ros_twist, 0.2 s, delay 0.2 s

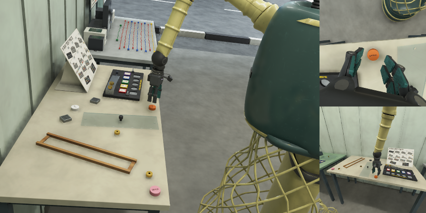R 642 -277 77, 0 0 -100, 5 100 0, 58. Base. Camera 319 1169 835, 17 -86 -48, -96 -26 13

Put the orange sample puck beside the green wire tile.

twist: {linear: {x: 0.009, y: 0.008, z: -0.064}, angular: {x: 0.00, y: 0.00, z: 0.00}}
gripper: {position: 0.058}
cmd_vel: {linear: {x: 0.000, y: 0.000}, angular: {z: 0.00}}
